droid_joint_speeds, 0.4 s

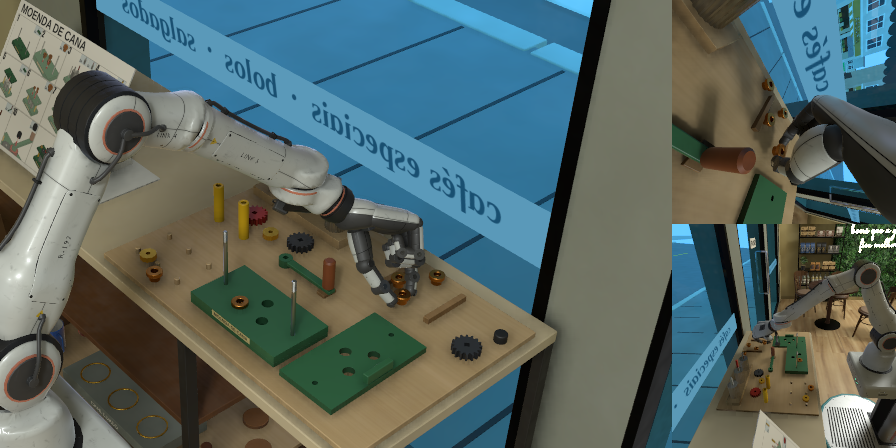R joints 0 24 104 -80 34 43, 719 -124 50, -1 -53 -85, 100 -5 2, 11, tips 22 44 176, 22 89 178, 10 64 89, -14 61 80, -31 59 72. Torso joints 506. Base. Camera -379 -1063 1176, 58 58 -57, 73 -68 5

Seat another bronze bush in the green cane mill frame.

[0.00, 0.03, 0.01, -0.06, -0.01, 0.08, 1.00, 0.000, 0.000, 0.000, 0.000, 0.000, 0.000, 0.000, 0.000, 0.000, 0.000, 0.000, 0.000, 0.000, 0.000, 0.000, 0.000, 0.000, 0.000, 0.000]
